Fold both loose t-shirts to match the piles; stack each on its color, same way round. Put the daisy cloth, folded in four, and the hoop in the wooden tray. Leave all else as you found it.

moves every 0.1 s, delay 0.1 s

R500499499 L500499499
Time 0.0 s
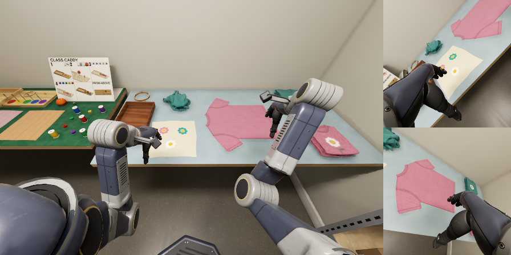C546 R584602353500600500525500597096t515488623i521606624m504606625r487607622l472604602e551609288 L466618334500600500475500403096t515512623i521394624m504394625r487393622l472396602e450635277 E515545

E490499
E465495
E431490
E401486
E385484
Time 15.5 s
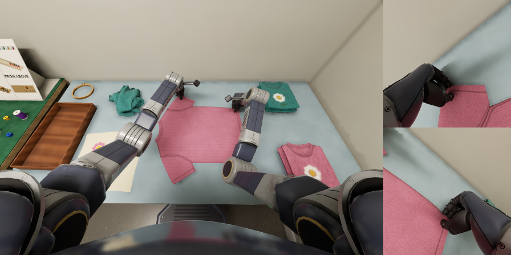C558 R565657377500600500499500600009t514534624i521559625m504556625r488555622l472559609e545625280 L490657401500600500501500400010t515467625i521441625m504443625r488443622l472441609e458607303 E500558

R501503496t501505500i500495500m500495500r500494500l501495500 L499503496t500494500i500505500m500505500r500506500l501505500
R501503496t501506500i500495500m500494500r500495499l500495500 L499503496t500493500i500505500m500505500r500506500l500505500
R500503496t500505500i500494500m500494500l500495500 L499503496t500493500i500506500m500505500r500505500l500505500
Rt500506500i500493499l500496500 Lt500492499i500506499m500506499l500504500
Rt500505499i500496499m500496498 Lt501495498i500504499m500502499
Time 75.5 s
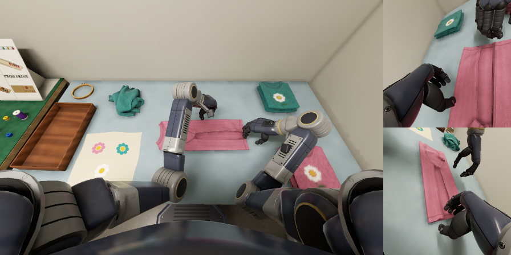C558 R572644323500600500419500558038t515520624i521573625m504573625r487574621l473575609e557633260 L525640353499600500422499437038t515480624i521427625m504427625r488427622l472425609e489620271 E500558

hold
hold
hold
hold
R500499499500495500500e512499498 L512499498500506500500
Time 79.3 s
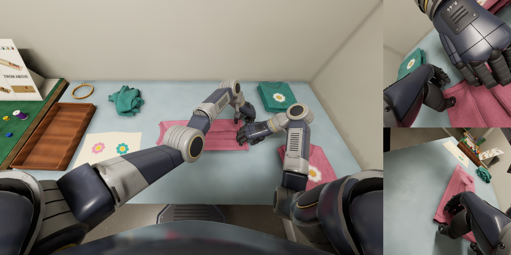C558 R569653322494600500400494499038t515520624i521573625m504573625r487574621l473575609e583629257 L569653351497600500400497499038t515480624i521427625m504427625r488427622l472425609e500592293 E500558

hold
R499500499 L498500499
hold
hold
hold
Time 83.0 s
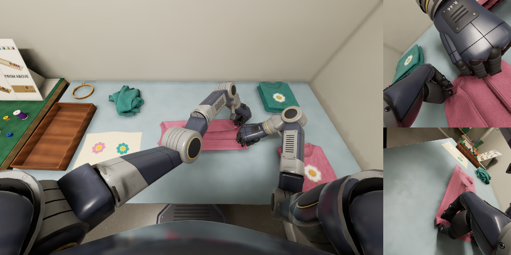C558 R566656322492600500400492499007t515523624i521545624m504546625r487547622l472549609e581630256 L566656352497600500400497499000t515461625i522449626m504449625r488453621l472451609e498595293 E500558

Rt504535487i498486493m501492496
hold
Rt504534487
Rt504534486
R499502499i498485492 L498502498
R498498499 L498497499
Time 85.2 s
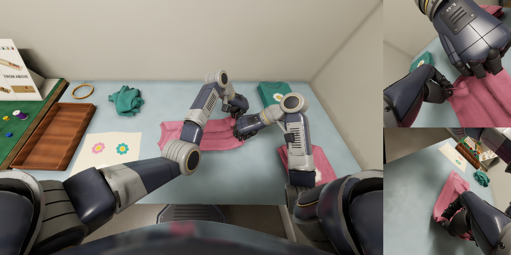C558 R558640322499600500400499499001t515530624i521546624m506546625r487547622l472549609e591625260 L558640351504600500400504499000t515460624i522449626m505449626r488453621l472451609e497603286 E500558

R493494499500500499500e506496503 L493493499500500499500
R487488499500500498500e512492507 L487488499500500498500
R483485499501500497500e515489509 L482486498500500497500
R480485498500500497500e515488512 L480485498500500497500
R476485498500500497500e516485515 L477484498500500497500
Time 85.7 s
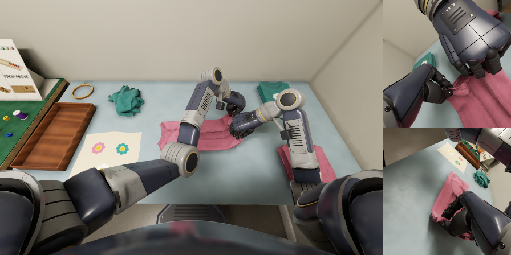C558 R553636322503600500400503499001t515530624i521546624m506546625r487547622l472549609e595622262 L553636351508600500400508499000t515460624i522449626m505449626r488453621l472451609e496605285 E500558

R474485498500500497500e512485518 L474485498500501497500
R472486498500500497500e504489520 L472487499499501497500
R470488498500500497500e498492522 L470488499499500497500
R469489499500500497500e495493523 L469489498500500498500
R468490498500500498500e493492524 L468490498500500497500
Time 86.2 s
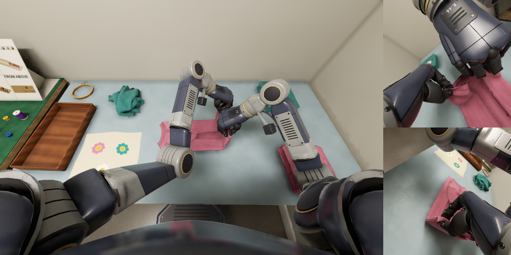C558 R539629321509600500400509499001t515530624i521546624m506546625r487547622l472549609e599616272 L539628351514599500401514499000t515460624i522449626m505449626r488453621l472451609e493608285 E500558

R468492498500500497500 L467492498500500497500
R467494498501500497500 L467493498500500497500e493503503
R466495499501500497500 L466495498499500497500e493503503
R466496498500500497500 L466497498499500497500e491503504
R466498498500500497500 L466498498500500497500
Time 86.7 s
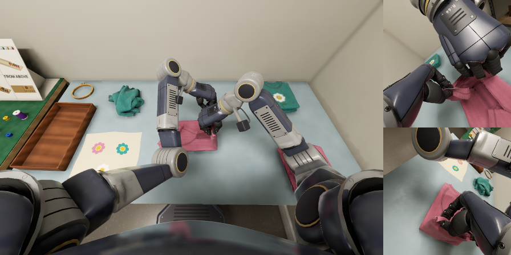C558 R522625321515599500401515499001t515530624i521546624m506546625r487547622l472549609e594611286 L521625350520598500402520499000t515460624i522449626m505449626r488453621l472451609e489611285 E500558

R466500498500500497500 L466499498500500497500
R467502498500500497500 L466501498500500498500
R467502498501500498500 L467503498500500498500
R468504498501500498500 L468505498500500497500
R469506498500500497500 L469506498500501497500
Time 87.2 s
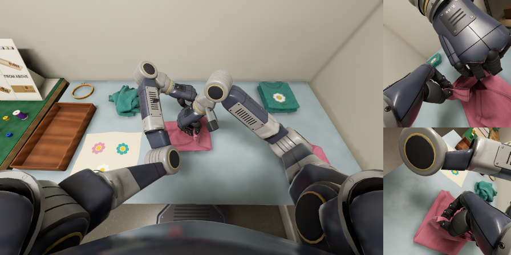C558 R504626320520598500402520499001t515530624i521546624m506546625r487547622l472549609e583607298 L504626349525597501403525499000t515460624i522450626m505449626r488453621l472451609e482614286 E500558

R470507498500500497500 L470507498500501497500e475509504
R471509498500500497500 L471509498499500497500e468512501
R473510499501500497500 L472511498499500497500e471510499
R475511499501500498500 L475511499500500497500e476507499
R477513498500500498500e478501503 L477513499500500497500e480506498
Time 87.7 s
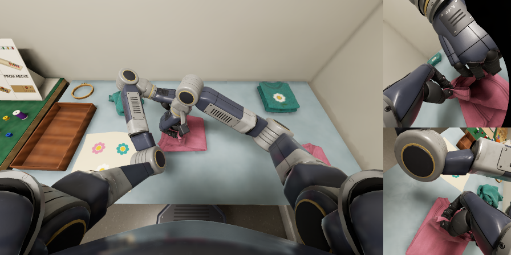C558 R489631320526597500403526499001t515530624i521546624m506546625r487547622l472549609e570603304 L488630349531595500405531500000t515460624i522450626m505449626r488453621l472451609e470619287 E500558

R479514498500500497500 L479514498500500497500e484505498
R481515498501500497500 L481515498500500497500
R483515498501500497500 L483515499500500497500
R486515499500500497500 L486515499500500497500
R489515499500500498500 L488515499500500498500
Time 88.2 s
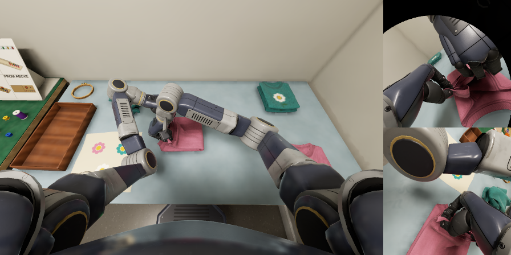C558 R478639319532595500405532499001t515530624i521546624m506546625r487547622l472549609e559603306 L478638349536593500407536500000t515460624i522450626m505448626r488453621l472451609e462622286 E500558

R491514499500500498500 L491514499500500498500
R493514499500500498500 L493513498500500498500
R496513499501500498500 L495513498501499498500
R497512498501500498500 L497512499501499498500
R498511498 L498511499500500498500
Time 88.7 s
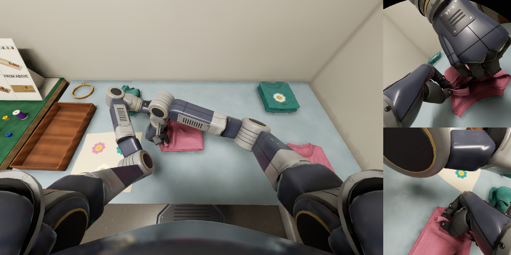C558 R474646319536593500407536499001t515530624i521546624m506546625r487547622l472549609e554603306 L474646348540591500409540499000t515460624i522450626m505448626r488453621l472451609e459623284 E500558

R499510499500500499500 L499510499
hold
R501501499 L501501499500500500500
hold
hold
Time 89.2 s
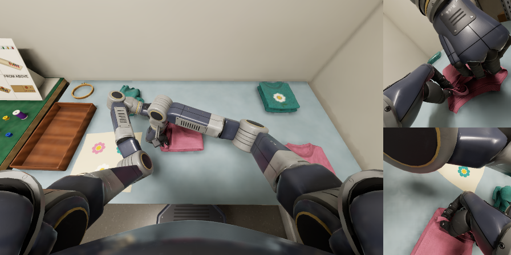C558 R474650319537593500407537499001t515530624i521546624m506546625r487547622l472549609e553604305 L473650348542591500409542499000t515460624i522450626m505448626r488453621l472451609e458623284 E500558

hold
hold
L501499499
L502499499
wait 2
R501499500 L501500499
hold
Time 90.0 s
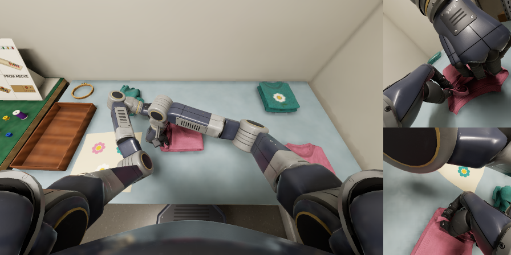C558 R474650319537593500407537499001t515530624i521546624m506546625r487547622l472549609e553604305 L473650348542591500409542499000t515460624i522450626m505448626r488453621l472451609e458623284 E500558

hold
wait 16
R499500498 L499499499
R497500497 L497500498
R495500497 L495500497
R495500498 L495500497
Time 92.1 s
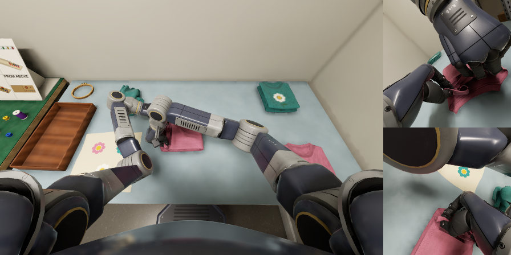C558 R473650319537593500407537499001t515530624i521546624m506546625r487547622l472549609e552604305 L473650348542591500409542499000t515460624i522450626m505448626r488453621l472451609e458623284 E500558

R495500498 L495500498
R496500497 L496500498
R498500498
hold
hold
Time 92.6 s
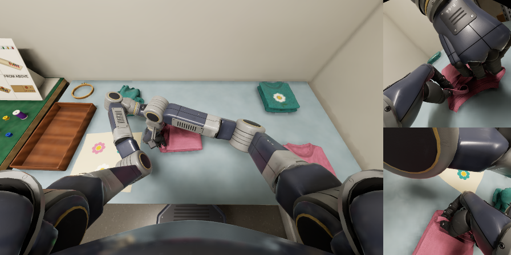C558 R470650318537593500407537499001t515530624i521546624m506546625r487547622l472549609e550604305 L470650348542591500409542499000t515460624i522450626m505448626r488453621l472451609e457623284 E500558

hold
Rt504532487
R501499499500500501500t503528489i499488494m499495496r500503501l499503500 L500499499500500501500t504473487i498515493m499507496r499497501l499497501
R501499499500500503500t501512496i500505500m499509500r500511501l497512501 L500499499500500503500t502493496i499499499m499494499r499489501l498487502
R501499499500500505500t500494500i501524503m499521502r499522502l499522501 L501499499500500506500t501516501i501484501m499484500r499478502l500476501
R501499499500500506500t500487501i501524501m499522501r500520500l500520500 L502499499500500508500t502522501i503481500m500480500r500480500
R502499499500500507500t500483501i501520499m499515499r501512499 L502499499500500508500t501523501i501483500r501488499l501490499
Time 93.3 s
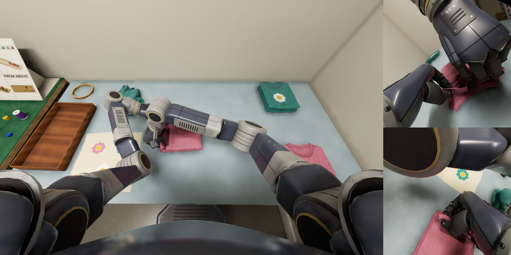C558 R470650318533594500406533499008t515533623i520556626m505557626r487559623l470562610e552605304 L470650348538593500407538499003t514461623i520444626m504441625r487441623l470438611e457623284 E500558

R502499499500500508500t500492501i500509499m499509499r501508498l502508499 L502499499501500509500t500510500i500489499m500492500r501492499l501493499
R501500499500500508500i500503500 L502498499500500509500
R501500499500500508500e512506495 L502498499500500509500i500498500
R502499499500500508500 L501499499500500509500
R502499499500500507500 L501500499500500509500
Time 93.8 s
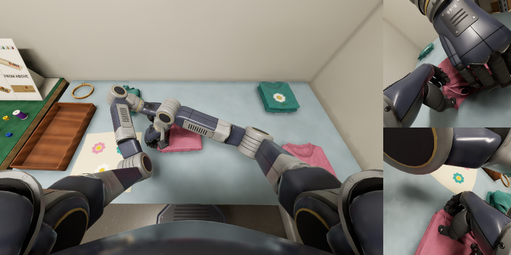C558 R470650318520598500402520499041t515519625i521575626m504574625r488574621l473577609e558610301 L470650348522598500402522499041t515481625i521425625m504425626r488426622l472423609e458624283 E500558

R501499499500500507500 L501499499500500509500
R501499499500500507500 L501499499500500508500
R501499499500500506500 L501499499500500506500
R500500499500500504500 L501499499500500504500
hold
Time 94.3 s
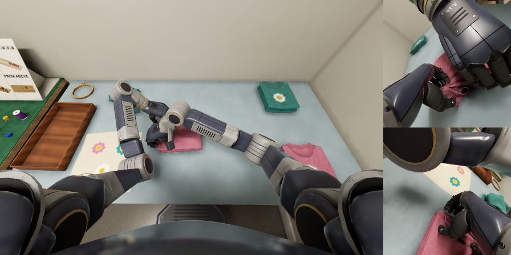C558 R470650318507600500400507499041t515519625i521574626m504574625r488575621l473577609e563614296 L470650348507600500400507499041t515481625i521425626m504425626r488425622l472423609e459624283 E500558

hold
R501499499
hold
hold
Le493501499
Le484502497
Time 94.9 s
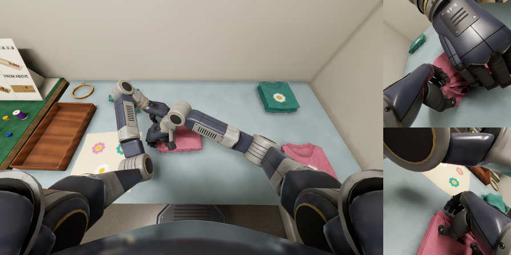C558 R470650318505600500400505499041t515519625i521574626m504574625r488575621l473577609e564614296 L470650348506600500400506499041t515481625i521425626m504425626r488425622l472423609e459624283 E500558

Le480503497
R500500499 Le480502497
Le480501498
Le480500498
Le479499498
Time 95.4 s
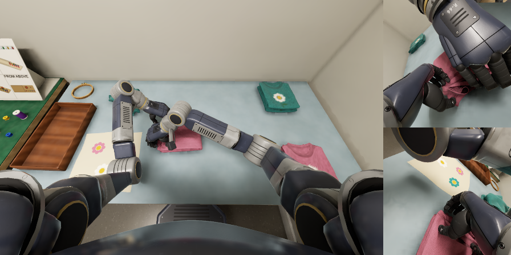C558 R470650318505600500400505499041t515519625i521574626m504574625r488575621l473577609e564614296 L470650348505600500400505499041t515481625i521425626m504425626r488425622l472423609e449625281 E500558

Le479498498
Le479497499
Le479496499
Le479495500
Le479494500
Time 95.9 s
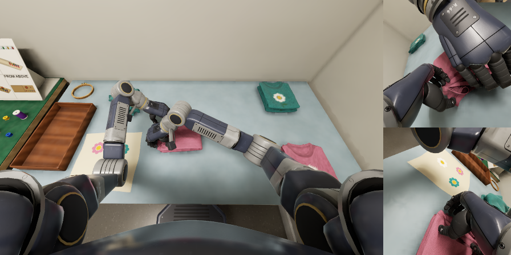C558 R470650318505600500400505499041t515519625i521574626m504574625r488575621l473577609e564614296 L470650348505600500400505499041t515481625i521425626m504425626r488425622l472423609e438624280 E500558

Le478493501
Le477491501
Le477490501
Le478488502
Le477487503
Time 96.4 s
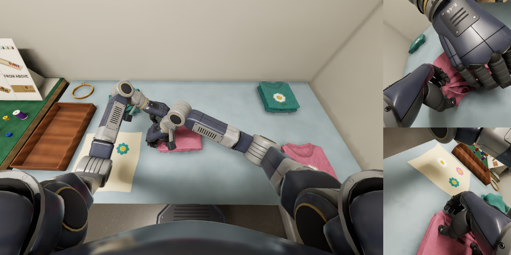C558 R470650318505600500400505499041t515519625i521574626m504574625r488575621l473577609e564614296 L470650348505600500400505499041t515481625i521425626m504425626r488425622l472423609e426620279 E500558

Le477485504
L501500499e481486504
R501499499501500502500 L501500499501500501500e490491503
R501500499500500504500 Le498497502
R501501499500500505500 L501499499500500502500
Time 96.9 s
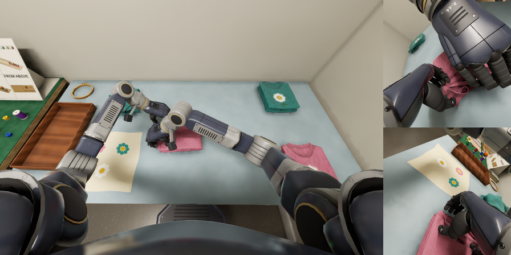C558 R470650318504600500400504499041t515519625i521574626m504574625r488575621l473577609e565615295 L470650348505600500400505499041t515481625i521425626m504425626r488425622l472423609e416614280 E500558

R500501500500501505500 L501499499500500502500
R499501499500500506500 L501500499500500502500
R497500499500500507500 L500500499500500503500
R496501499500500508500 L500499499500500504500
R492501499500500507500 L500499499500500504500
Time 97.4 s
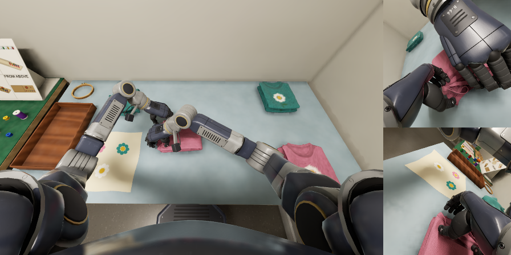C558 R468651318492600500400492499041t515519625i521574626m504574625r488575621l473577609e567618291 L469651348500600500400500499041t515481625i521425626m504425626r488425622l472423609e416613281 E500558

R483501499500500505500 L500500499500500503500
R476500499500501502500 L499501499500500504500
R477500499500502500500 L498501499500500504500
R485497498500504498500 L498500499500500504500
R496490496500507497500 L499499499500500504500
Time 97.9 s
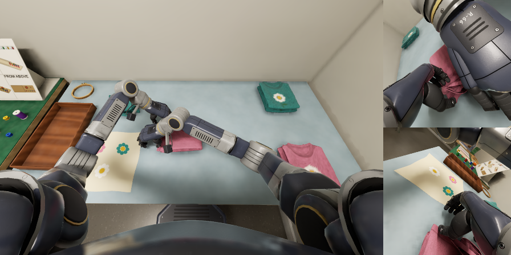C558 R458652318487599499401487501041t515519625i521574626m504574625r488575621l473577609e562618292 L468651348493600500400493499041t515481625i521425626m504425626r488425622l472423609e416612282 E500558

R504485493500510495500 L499499499501500505500
R509482491500511495500 L498500499501500504500
R510481490500510495500 L496500499500500503500
R511483491499510494500e501496506 L493501499
R511487492499510495500 L490501499
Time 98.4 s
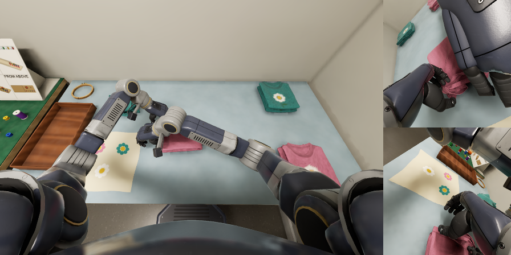C558 R461643314496600500402496519041t515519625i521574626m504574625r488575621l473577609e560617293 L466651348486599500401486499041t515481625i521425626m504425626r488425622l472423609e415611284 E500558

R513492493500510497500 L488500499
R515495493500511499500 L487500499
R517496494500511500500 L487500499
R518497494500511500500 L488500499
R519497494500511500500 L490499499
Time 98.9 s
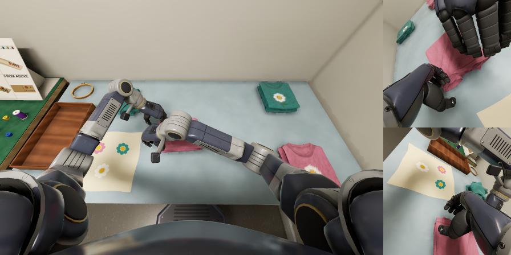C558 R469639311499600500408499539041t515519625i521574626m504574625r488575621l473577609e563619291 L459652348486599500401486499041t515481625i521425626m504425626r488425622l472423609e413611282 E500558

R521497495500512499500 L491498499500500499500
R523497495500512499500 L491496499500500497500
R525497495500511500500 L492493500500500496500
R527498495500511500500e512509480 L492490500500500496500
R528498495500511499500e511508478 L493488501500500497500
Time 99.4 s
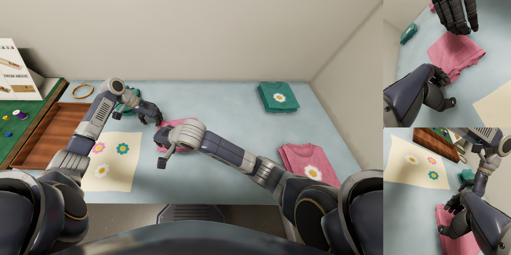C558 R481638309499600500419499558041t515519625i521574626m504574625r488575621l473577609e569625281 L454650348491600500400491499041t515481625i521425626m504425626r488425622l472423609e412611280 E500558

R529498495500511499500e508509474 L493487501500500497500
R530498495500511500500e507511469 L494487501500500496500
R531499496500511500500e504511466 L495487501500500496500
R531499496500510499500e500510463 L497487501500500497500
R530500496499509499500e494508459 L499489501500500498500
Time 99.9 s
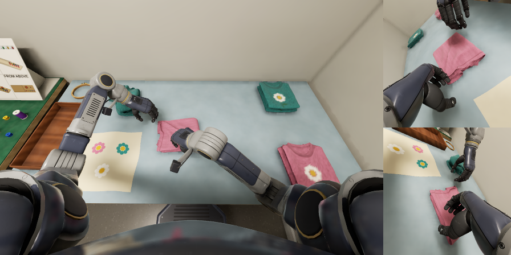C558 R497637307499600500433499574041t515519625i521574626m504574625r488575621l473577609e573631264 L451643349498600500400498499041t515481625i521425626m504425626r488425622l472423609e409609280 E500558

R527500497500509499500e490506460 L500491501500500498500
R523499498500508499500e497503474 L500492501
R521499499500506500500e514498493 L500493501
R521500499500505500500e527495503 L501494502
R519501498500505500500 L502495502
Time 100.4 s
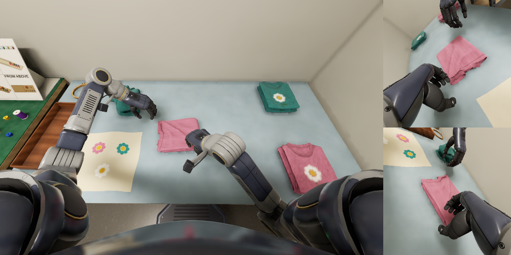C558 R510637307499600500444500583041t515519625i521574626m504574625r488575621l473577609e573633249 L450639350500600500400500499041t515481625i521425626m504425626r488425622l472423609e409607282 E500558

R516500497500504499500 L501495501
R512500497500503500500 L500496500
R506500498500502500500
hold
hold
